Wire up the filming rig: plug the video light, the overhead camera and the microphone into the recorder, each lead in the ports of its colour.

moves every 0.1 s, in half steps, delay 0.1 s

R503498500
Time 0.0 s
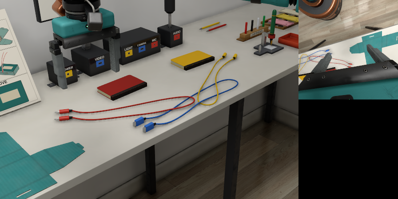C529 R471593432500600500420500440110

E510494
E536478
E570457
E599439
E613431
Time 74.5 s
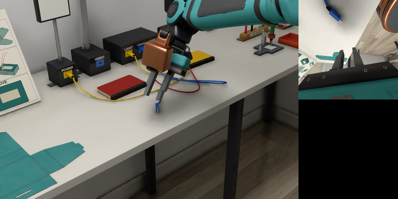C529 R501634485460582458586517452027

R509480549500464473500
R510488552503462472500
R510496554503460473500
R510504556504460473500
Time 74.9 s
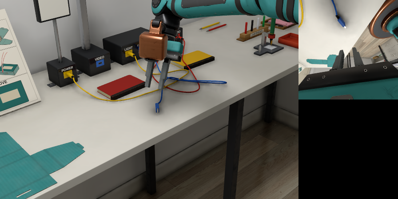C529 R502630493481586452595504469027

R510508555504460474500
R512510551503464475500
R513508545501468480500
R511512537500474482500
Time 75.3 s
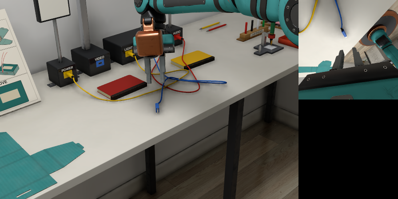C529 R504632502504588452599490491027

R507516530499480486500
R506520518500486490500
R504520510
R504516504
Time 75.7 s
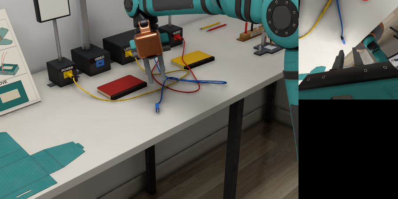C529 R505634508518587454598481504027

R502512502
R500508500
hold
hold
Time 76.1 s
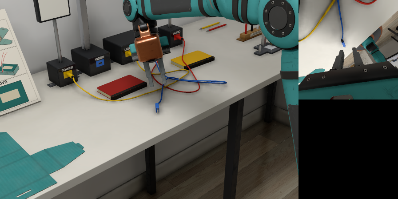C529 R506637509520586454598480505027

hold
R500504494500500496492
R497512490501500490500
R491526484501500480500
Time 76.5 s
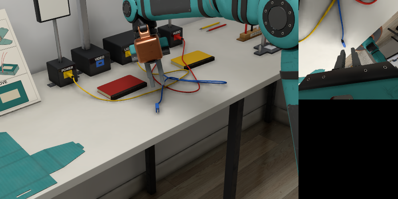C529 R506638508521586454598479505019

R487538477501500472500
R485546471502500466500
R486548469502502464500
R485538473502502470500
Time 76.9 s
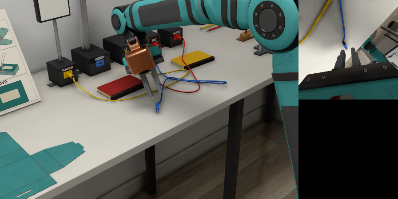C529 R503644505534582454593465505019

R489528481501502478500
R494522490501500488500
R500518494
R506512498
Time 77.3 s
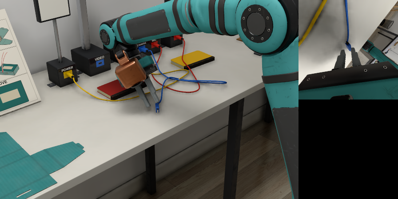C529 R502649502543578455588453504019

R512506499
R516504499
R518506499
R518506499500500502500
